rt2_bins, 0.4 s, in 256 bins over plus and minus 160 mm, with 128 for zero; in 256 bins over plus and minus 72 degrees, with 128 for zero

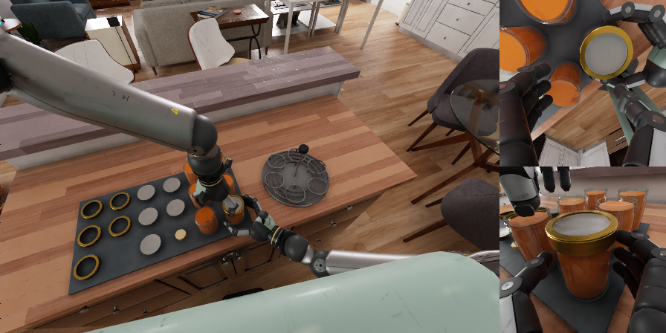R 430 -26 65, 71 69 -13, 70 -71 0, 78, tips 0 -48 145, 23 47 147, 0 48 147, -23 48 146. L 427 24 146, 0 0 -100, -66 -75 0, 80, tips 0 49 145, 23 -47 147, 0 -49 147, -23 -48 147. Base. Camera 126 -17 734, 58 -11 -80, -19 -98 0

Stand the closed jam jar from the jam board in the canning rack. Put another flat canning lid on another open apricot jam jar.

0 129 129 137 127 128 129 96 128 128 128 128 128 128 128 128 128 128 128 128 118 188 129 128 128 206 97 128 128 128 128 128 128 128 129 128 128 128 128 128 128 128
